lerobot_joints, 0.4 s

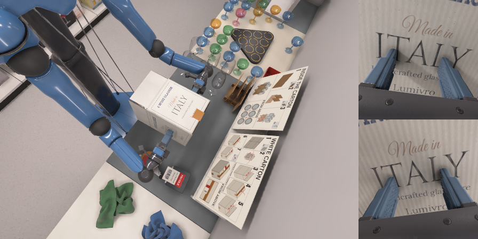R joints 19 27 63 90 -105 0, 584 -161 258, 7 100 0, 0 0 100, 66. L joints 7 32 55 90 -101 -3, 598 56 260, -7 -100 1, 0 -1 -100, 66. Torso joints 718. Base. Camera 658 -353 1105, -7 32 -94, 90 42 7
{"right_j1.pos": 18.9, "right_j2.pos": 27.3, "right_j3.pos": 62.9, "right_j4.pos": 89.7, "right_j5.pos": -105.1, "right_j6.pos": 0.0, "right_grip.pos": 71, "left_j1.pos": 6.7, "left_j2.pos": 31.5, "left_j3.pos": 55.5, "left_j4.pos": 89.8, "left_j5.pos": -100.5, "left_j6.pos": -3.3, "left_grip.pos": 70, "t1.pos": 718.0, "forward.pos": 0.0, "left.pos": 0.0, "turn_left.pos": 0.0}

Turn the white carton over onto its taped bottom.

{"right_j1.pos": 19.4, "right_j2.pos": 26.3, "right_j3.pos": 63.1, "right_j4.pos": 90.0, "right_j5.pos": -104.7, "right_j6.pos": 5.2, "right_grip.pos": 70, "left_j1.pos": 5.6, "left_j2.pos": 30.0, "left_j3.pos": 57.3, "left_j4.pos": 89.4, "left_j5.pos": -98.6, "left_j6.pos": 2.9, "left_grip.pos": 70, "t1.pos": 718.0, "forward.pos": -0.1, "left.pos": 0.0, "turn_left.pos": 0.0}
